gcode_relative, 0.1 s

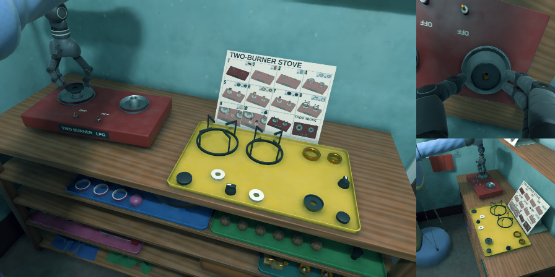R 804 257 144, -1 1 -100, -29 96 1, 76, tips 0 -50 176, 15 48 178, -15 49 178. Base. Camera 13 -562 677, 75 24 -61, 33 -94 5

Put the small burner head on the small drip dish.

G91 G1 X-0.4 Y-0.8 Z0.3 A0.0 B0.0 C0.0 S78.4
